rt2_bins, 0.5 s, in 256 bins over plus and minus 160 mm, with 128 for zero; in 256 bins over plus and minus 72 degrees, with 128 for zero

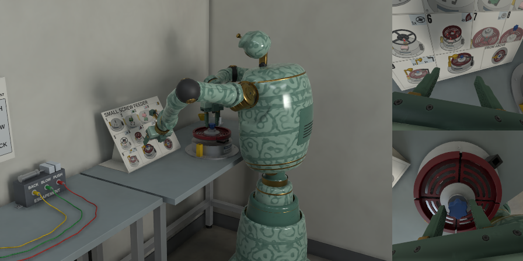R 355 7 144, -1 1 -100, -50 -86 0, 47. L 478 340 124, 65 -33 -68, -45 -89 -1, 70. Base. Camera -764 1918 784, 51 -81 -29, -84 -54 0

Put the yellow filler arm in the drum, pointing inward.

0 128 128 128 128 127 231 147 128 128 128 128 128 128 92 128 128 128
